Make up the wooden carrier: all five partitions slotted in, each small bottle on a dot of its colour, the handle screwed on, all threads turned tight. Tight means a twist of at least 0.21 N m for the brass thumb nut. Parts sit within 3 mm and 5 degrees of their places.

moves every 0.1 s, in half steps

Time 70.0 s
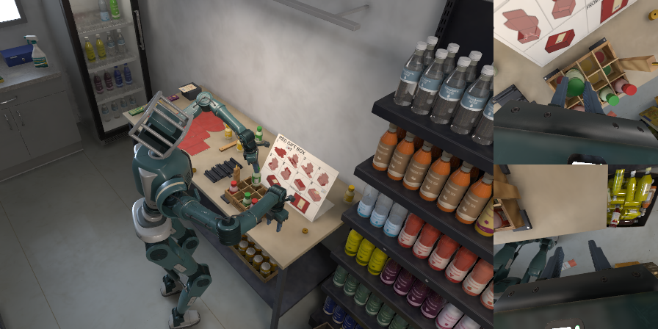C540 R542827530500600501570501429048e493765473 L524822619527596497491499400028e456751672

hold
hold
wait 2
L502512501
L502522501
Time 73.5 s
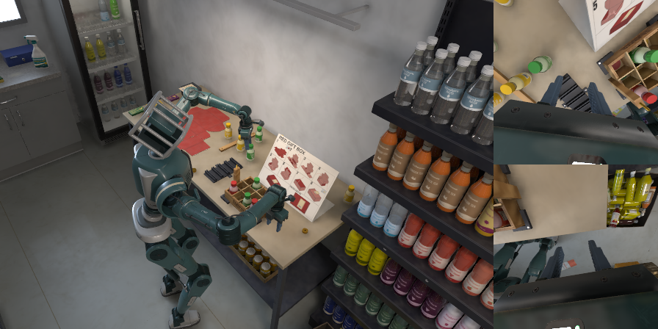C540 R541827530500600500570500429048e494765473 L512821673512599496477499403048e434758695

L474512605504508509500
L475514603502508508500
L475516603502506508500
L475518603504506509500e490514508
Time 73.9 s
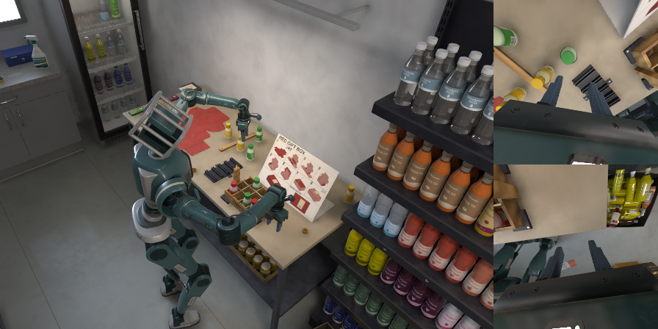C540 R541827530500600500570500429048e494765473 L507824695505600497472499404048e429762699

L475522603505506507500e494512506
L477526595503506506500
L482528575502504504500
L490526550501502503500
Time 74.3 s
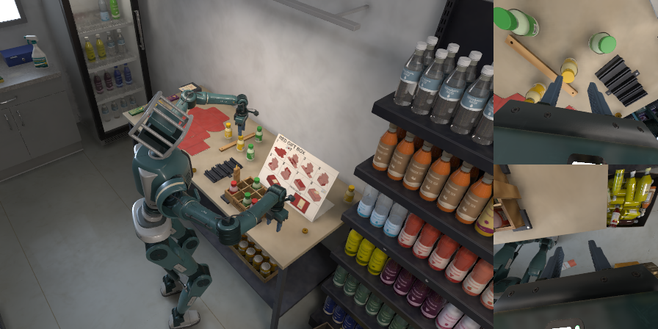C540 R541827530500600500570500429048e494765473 L503829713500600499469499405048e429766700

L495516525
hold
hold
hold
hold
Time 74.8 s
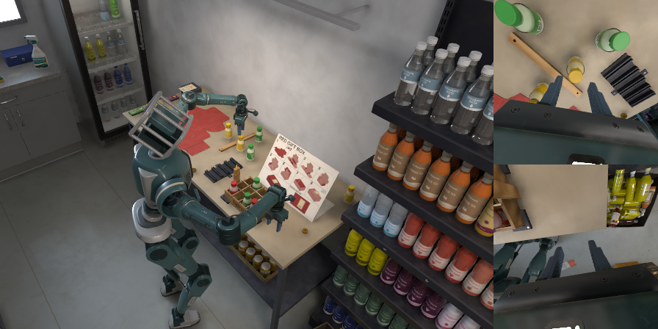C540 R541827530500600500570500429048e494765473 L502831717500600499468499405048e429767700

L500524500
L502546501
L502556501
L502548501
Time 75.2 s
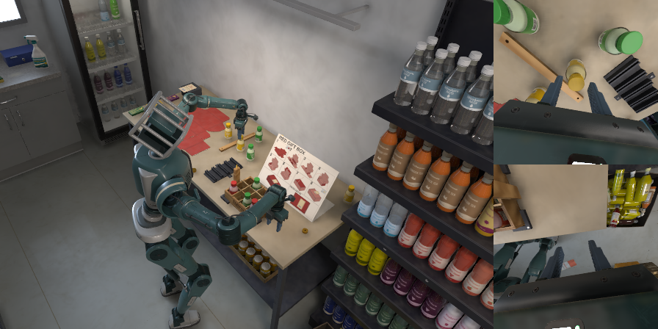C540 R541827530500600500570500429048e494765473 L502839718500600499468499405048e430770701

L500528500
L500510500
hold
L499500497500502500478
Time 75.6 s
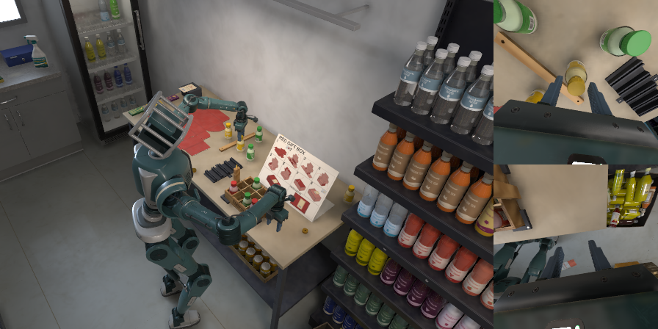C540 R541827530500600500570500429048e494765473 L502843718500600499468499405048e431772701

hold
L500500500
hold
hold
L500500500
L500500500500500500497
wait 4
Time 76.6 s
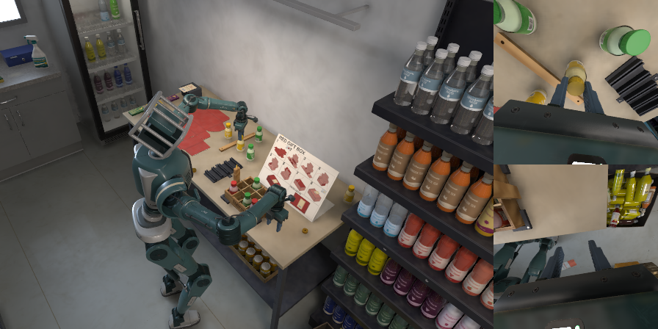C540 R541827530500600500570500429048e494765473 L502843717500600499467499406029e431772701

L499466497
L501430491
L504404477
L505400459e493450492
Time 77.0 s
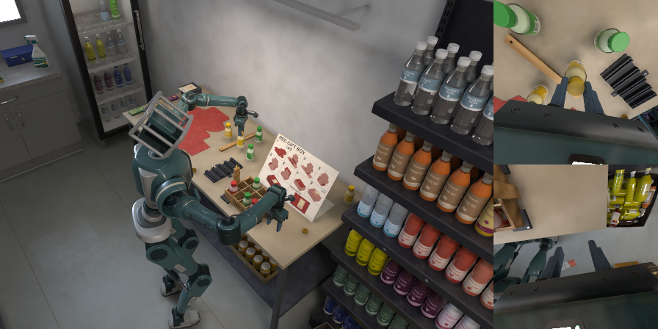C540 R541827530500600500570500429048e494765473 L502831715500600499467499406029e429767701

L507404440e495448488
L509416424
L515432411
L520442403
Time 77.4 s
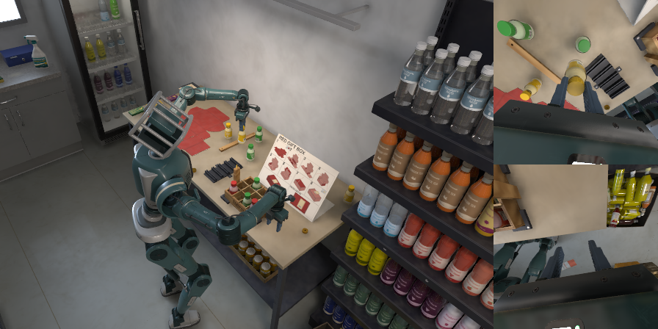C540 R541827530500600500570500429048e494765473 L504815703500600499467499406029e429758698

L523454397
L523464393500502500500
L524472391e534470466
L525478390e536472463
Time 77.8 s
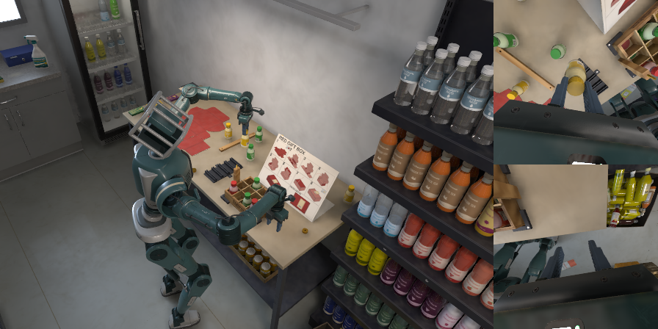C540 R541827530500600500570500429048e494765473 L508806681500600500466500406029e435752692

L525484390e539476460
L523490389e541482457
L521496389e542484455
L517500387
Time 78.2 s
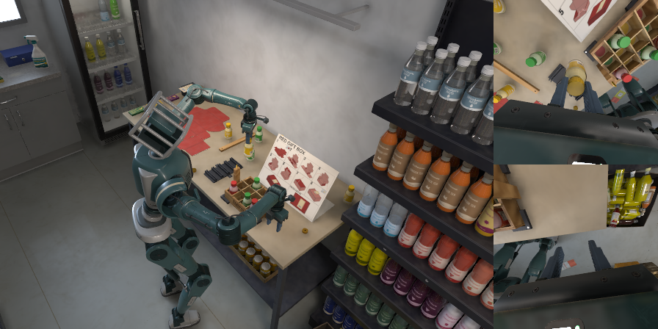C540 R541827530500600500570500429048e494765473 L513803654500600500466500406029e444747683

L513506387500502500500
L509512385
L504518386
L496522389
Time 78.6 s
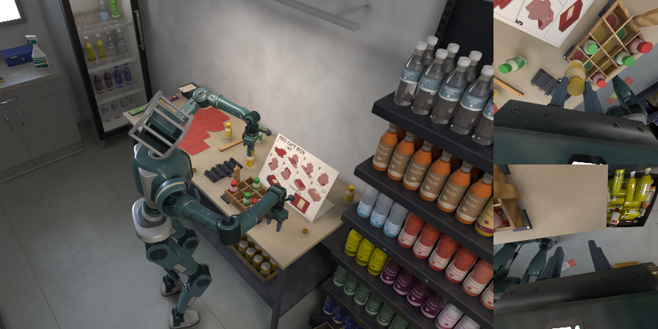C540 R542827530500600500570500429048e494765473 L515805630499600500466500406029e453746672

L485530394e528494452
L473538399e524496454
L461548408e519498463
L453554422500502500500
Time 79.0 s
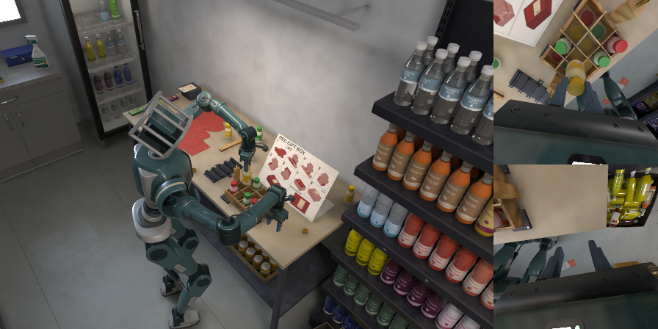C540 R541827530500600500570500429048e494765473 L509813609499600500466500406029e458745662

L460554449
L472548472
L485530489
hold
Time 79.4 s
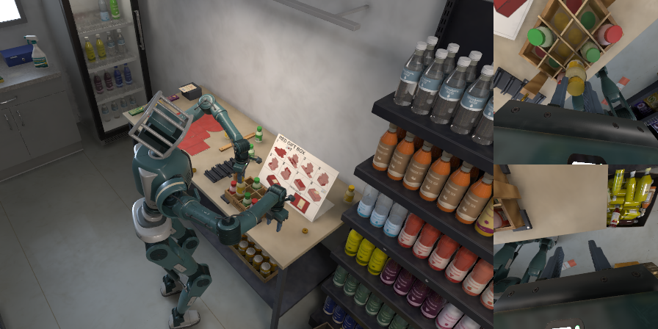C540 R542827530500600500570500429048e494765473 L503823601499600500465500406029e460747660

hold
hold
L500510500
L500520500
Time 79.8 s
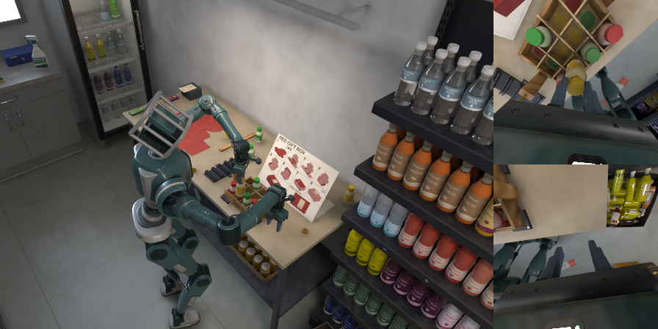C540 R541827530500600500570500429048e494765473 L503824601499600500465499406029e460747660

L500526500
L500528500
L500540500
L500552500
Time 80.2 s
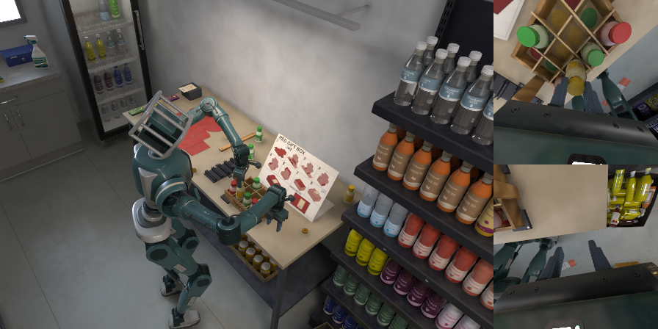C540 R541827530500600500570500429048e494765473 L503830601499600500465500406029e462750660

L500558500
L500554500
L500532500
L500510500
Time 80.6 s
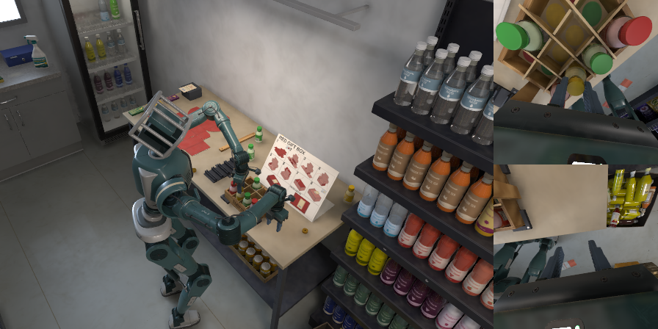C540 R541827530500600500570500429048e494765473 L503841601499600500465499406029e465755659

hold
hold
L500504500500500500513
hold
L500502500
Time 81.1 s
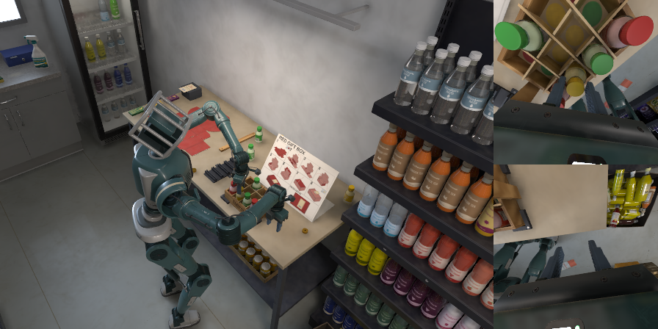C540 R541827530500600500570500429048e494765473 L503841601499600500465500406038e465756659

hold
L500482500
L500454500
L502432517500500500506
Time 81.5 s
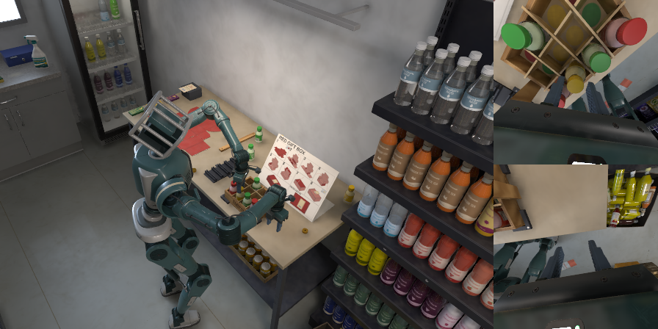C540 R542827530500600500570500429048e494765473 L503839601499600500465500406042e464754659

L505422547e465462533
L511430576
L514450596500498500500
L515472606
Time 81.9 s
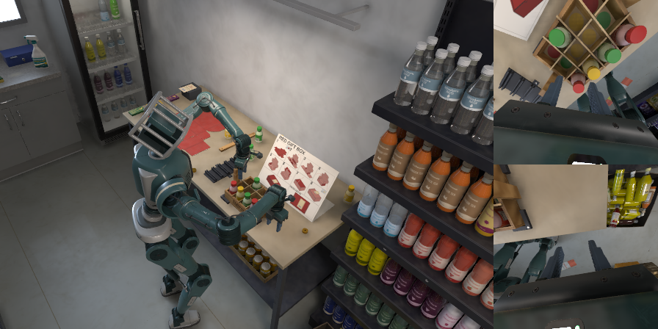C540 R541827530500600500570500429048e494765473 L505823615500600500465500406048e456748669

L515484613
L515490613
L515496613500498500500
L515502613e469514542
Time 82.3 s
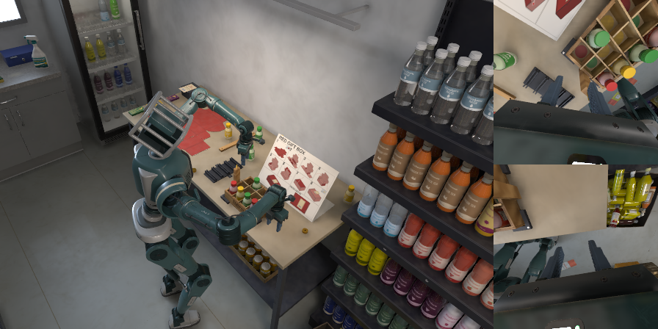C540 R541827530500600501570500429048e494765473 L508820639500600499466499406048e448751681

L515506613e472514537
L516508611e475518532
L516512611500498500500
L516514611
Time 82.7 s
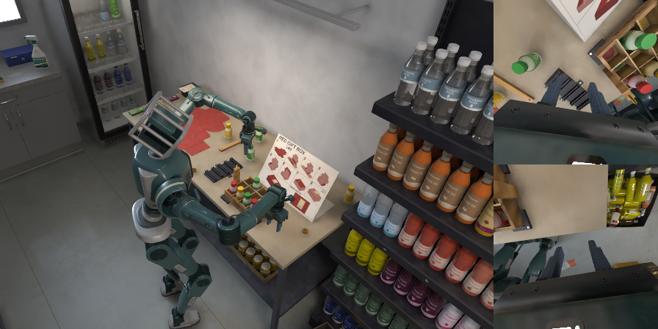C540 R541827530500600500570500429048e494765473 L511822660500600499467499406048e442755688

L514516610
L514522610
L515526609
L512528595500498500500
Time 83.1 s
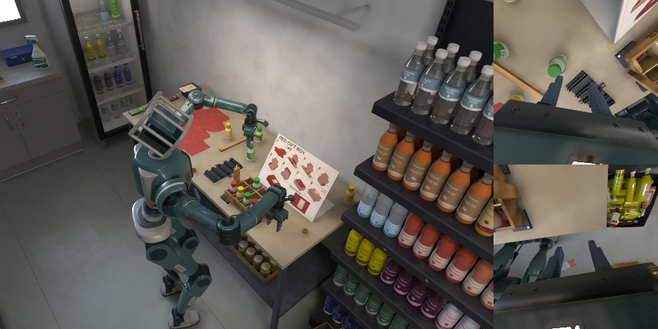C540 R541827530500600500570500429048e494765473 L515827686500600499467499405048e441761692

L510530571
L506524541
L503512515503500499500
hold
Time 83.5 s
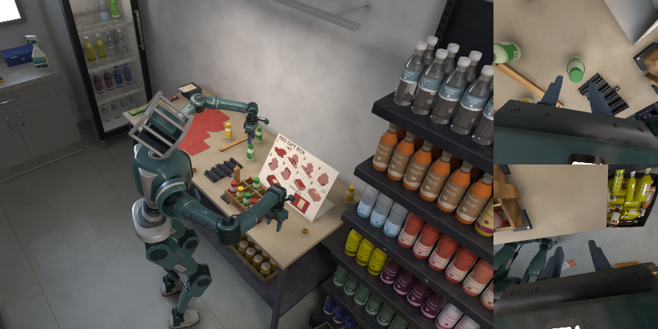C540 R542827530500600500570500429048e494765473 L517831696500600499468499405048e443766692

hold
hold
L503524499
L504546498
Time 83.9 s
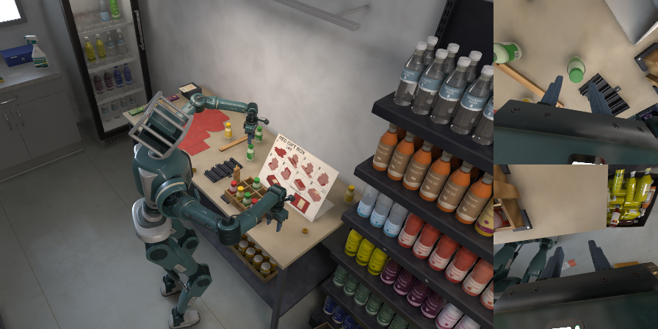C540 R541827530500600500570500429048e494765473 L517832696500600499468500405048e443766692

L501556498e508516498
L500548500e507516500
L500530500e503510499
Le502508501
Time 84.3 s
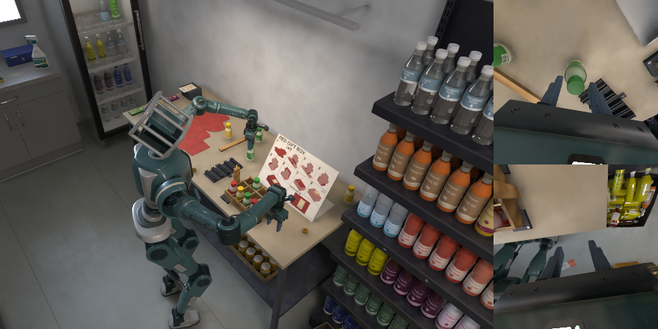C540 R541827530500600500570500429048e494765473 L517842696500600499468499405048e444770692

hold
L500500500500500500478
hold
hold
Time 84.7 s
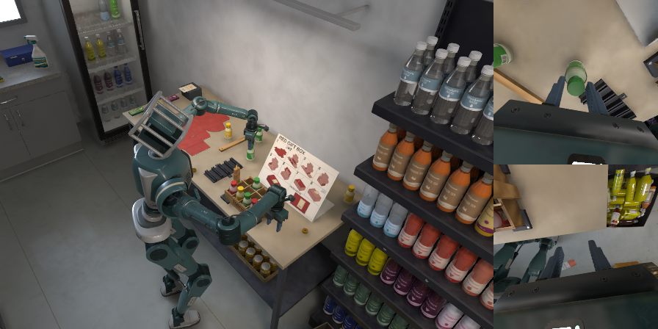C540 R541827530500600500570500429048e494765473 L517843696500600499468499405039e444770692

hold
hold
hold
L499470490
L499442478
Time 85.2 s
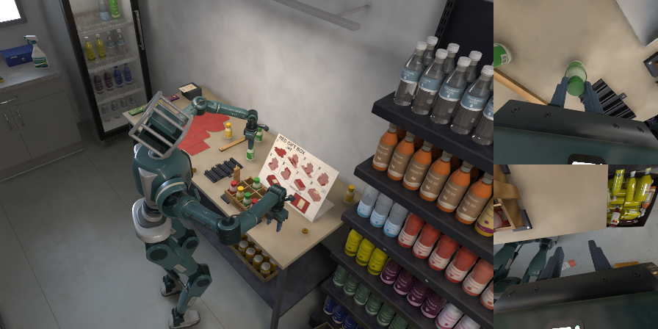C540 R541827530500600500570500429048e494765473 L517843696500600500468499405029e444769692

L501424454
L502424434
L506430418
L509436413500502500500
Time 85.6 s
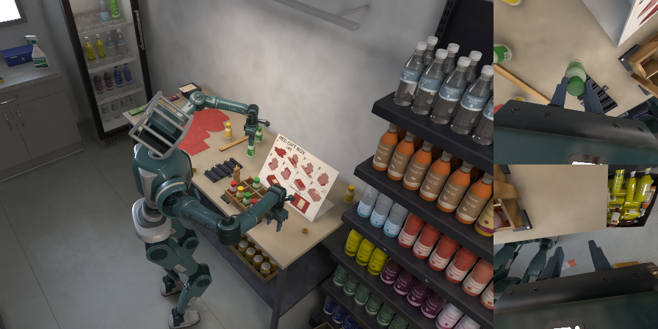C540 R541827530500600500570500429048e494765473 L517826683500600500468500405029e443761690

L512444408e518462469
L513448406e521462464
L512454405e525468461
L513458403e526474460
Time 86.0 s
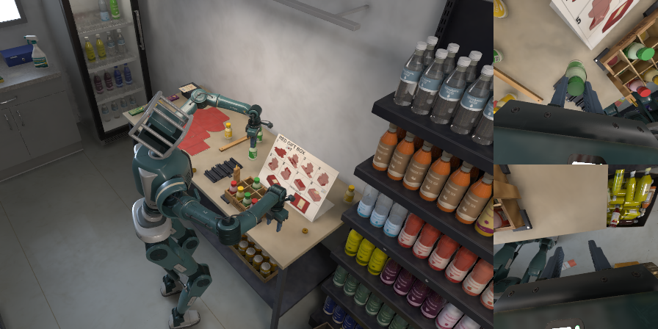C540 R542827530500600500570500429048e494765473 L519816666500600500467500406029e447753683

L509462401498502499500e526476460
L504468398e522474458
L494476399
L483486398
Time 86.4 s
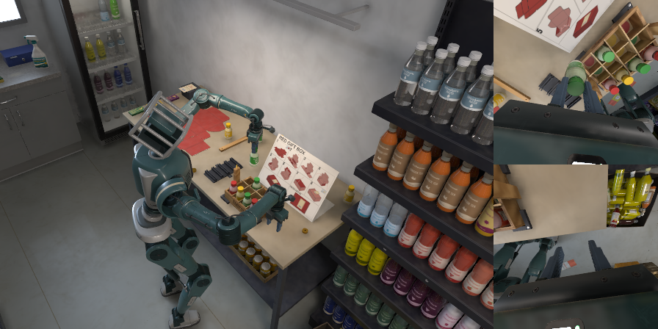C540 R541827530500600500570500429048e494765473 L520808642500600499466499406029e452748674

L468502405500502500500
L453522414
L442544436
L440560456
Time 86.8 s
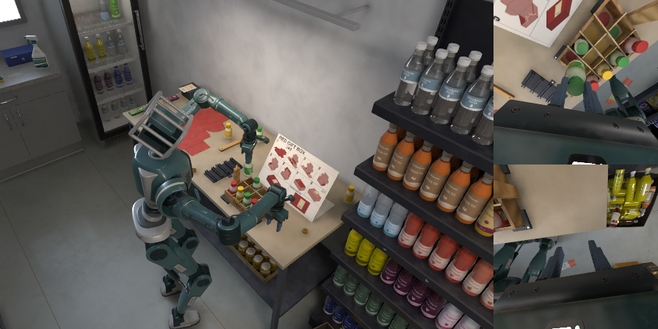C540 R541827530500600500570500429048e494765473 L512811625500600500465500406029e453746671

L455560478
L475550492
L491530499
hold
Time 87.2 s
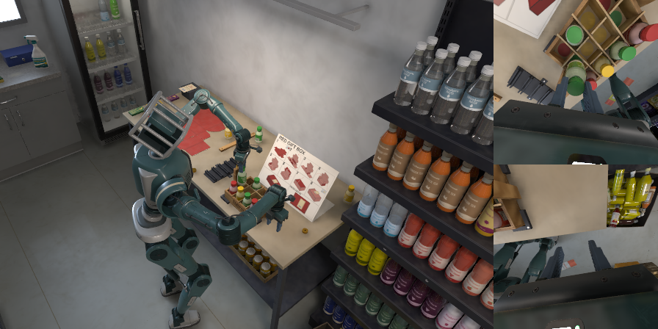C540 R542827530500600500570500429048e494765473 L504823621500600499466499406029e453748673

hold
L500498500
L501500498
L503508499
L505518499
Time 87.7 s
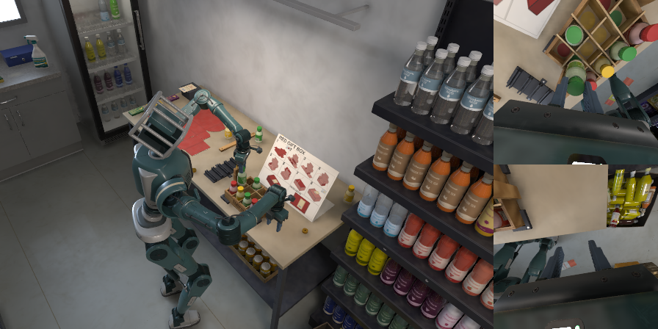C540 R541827530500600500570500429048e494765473 L504823621500600499466499406029e453748673

L504526500
L503530499
L498540499e510512494
L498552499e513516494
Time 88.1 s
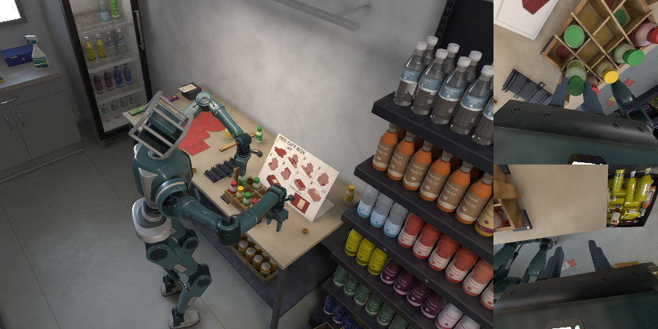C540 R541827530500600500570500429048e494765473 L505830621500600499466499406029e455751672

L500558500
L500554500
L501534503
hold
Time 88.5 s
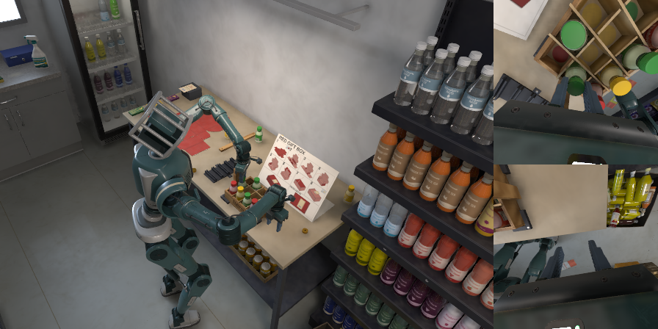C540 R542827530500600500570500429048e494765473 L505841621500600499466499406029e458756672

hold
hold
L500502500500500500513
hold
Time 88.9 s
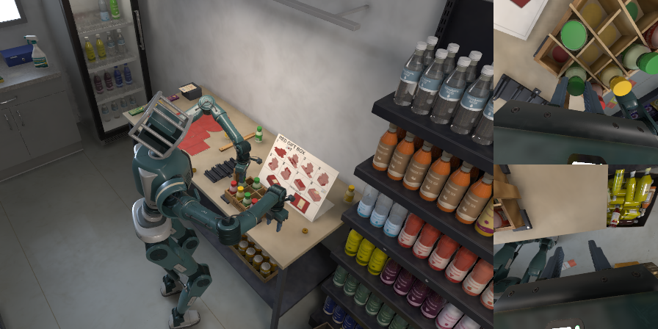C540 R541827530500600500570500429048e494765473 L505841621500600499466499406034e458756672

hold
hold
L500494500
L500468500
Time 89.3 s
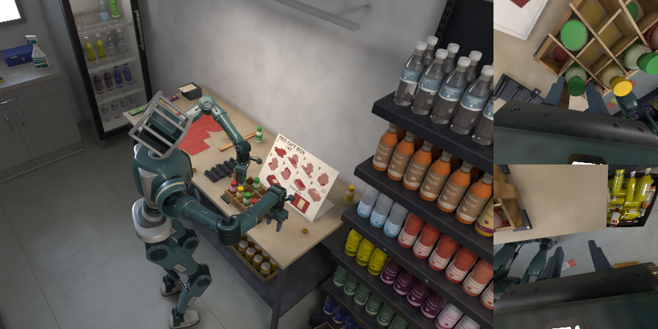C540 R541827530500600500570500429048e494765473 L505841621500600499466499406042e458756672

L501442505501498498506
L509426533499492495500
L515430566496488491500
L518446592495484488500
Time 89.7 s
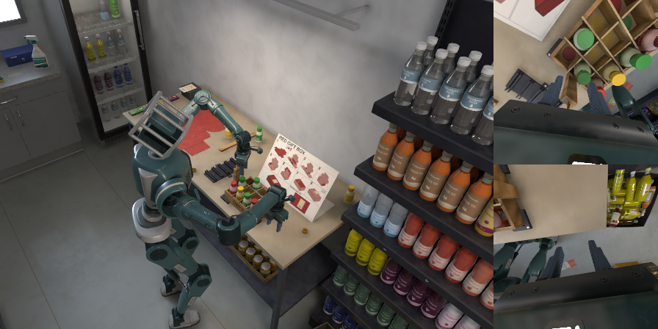C540 R541827530500600501570500429048e494765473 L507827628504600498470499405048e451750677

L521464603496482486500
L523478611497480485500e445500551
L525486612498478483500e448504546
L526492615497476482500e450512542
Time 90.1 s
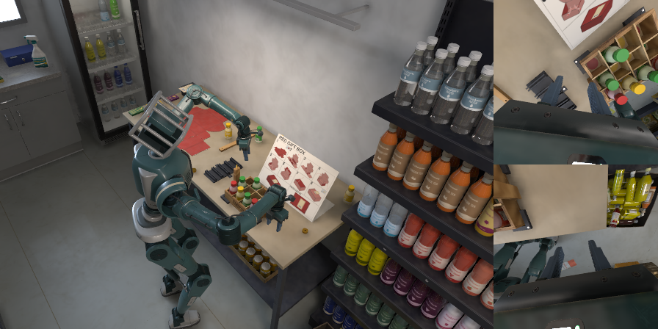C540 R541827530500600501570500429048e494765473 L512821650515599497484499401048e440750688

L526496615498476480500
L526498615499476481500
L524500614502476480500
L526504615502476480500
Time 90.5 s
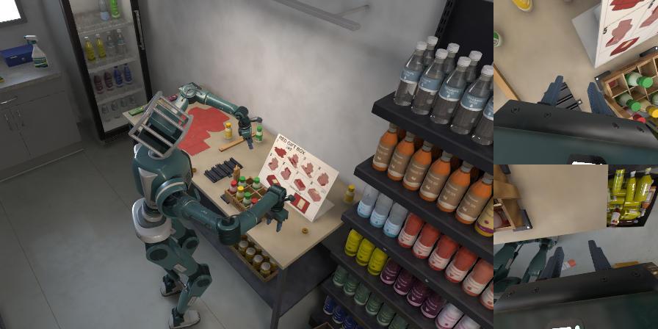C540 R541827530500600500570500429048e494765473 L518821674529596500502499400048e431754696

L525504616502476480500
L526506615502476480500
L525508616505474480500
L524510614507476481500
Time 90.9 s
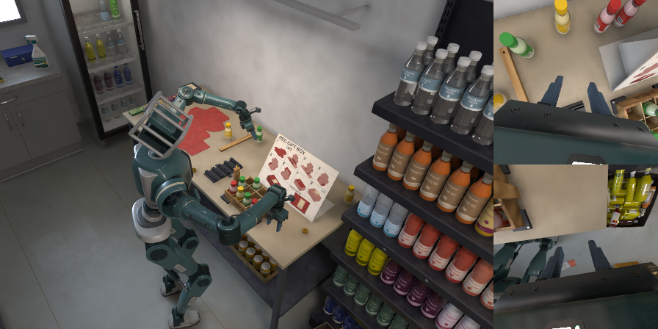C540 R541827530500600500570500429048e494765473 L522822696540591506517499401048e426760700

L523512615506476482500
L523514615506478482500
L524516614506480482500
L522518613506482485500
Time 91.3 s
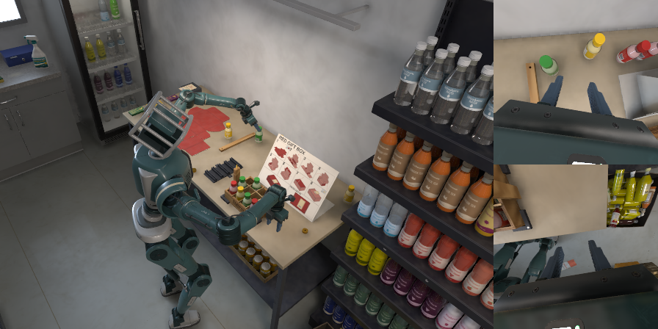C540 R541827530500600500570500429048e494765473 L528825720550585517533499406048e427766701

L521522607507484488500
L518524585506488490500
L512526558504490493500
L509516528
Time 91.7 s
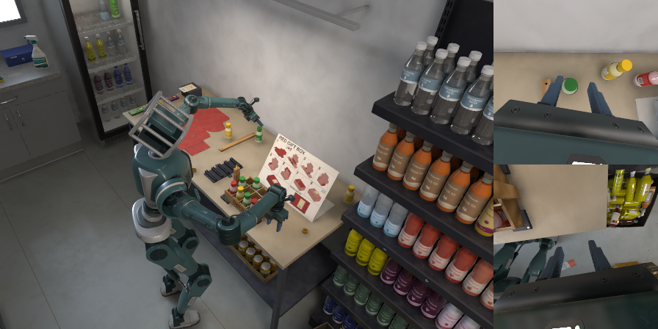C540 R542827530500600500570500429048e494765473 L532830740554580525543499410048e433774700

hold
hold
hold
hold
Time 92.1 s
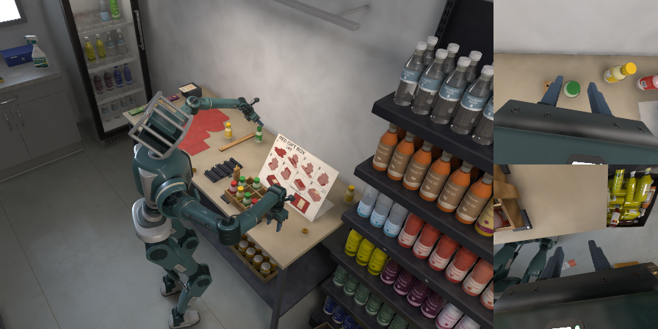C540 R541827530500600500570500429048e494765473 L532831743555579527545499410048e434774700

hold
L500522500
L500544500
L501556498
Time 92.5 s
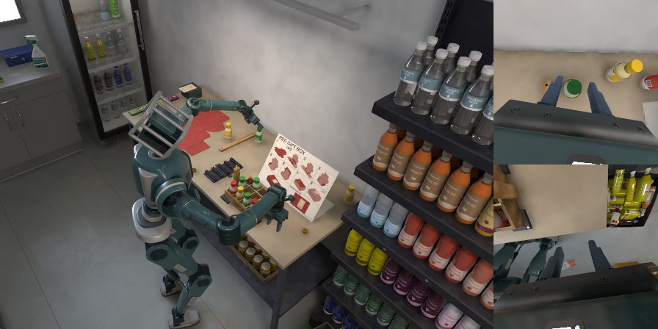C540 R541827530500600500570500429048e494765473 L532837743554580527544499410048e434777699

L503548499
L500530500
hold
hold
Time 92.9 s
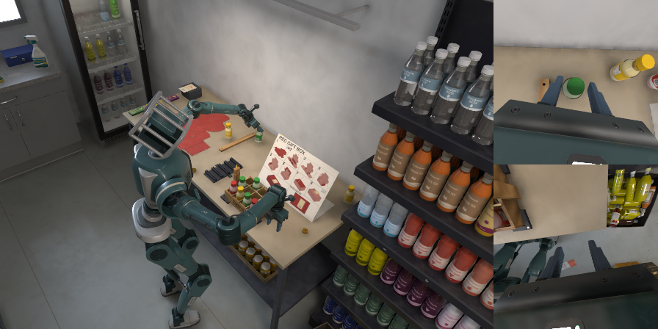C540 R541827530500600500570500429048e494765473 L532842742555579527544499410048e435780699

L500498500500500500478
hold
L500500500
hold
